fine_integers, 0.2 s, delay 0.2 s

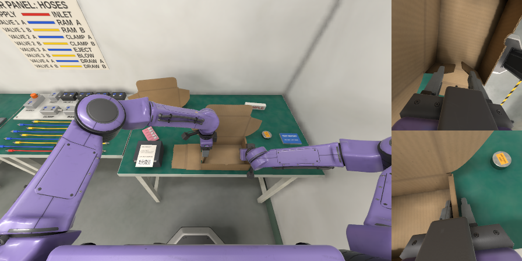R 519 -254 27, 62 -8 -78, 0 -100 10, 23. L 503 -43 78, 4 0 -100, -100 -3 -4, 59. Base. Head 0 52. Camera 121 1 700, 62 0 -79, 0 -100 0
51859,-25404,2689,28803,424,10007,2345,50307,-4303,7804,-22332,21780,-455,5894,0,0,0,-10,9062

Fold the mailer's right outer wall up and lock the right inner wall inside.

52156,-25795,1930,28591,349,10347,2344,49668,661,10059,-28763,12293,-257,0,4,0,-5,-20,9043
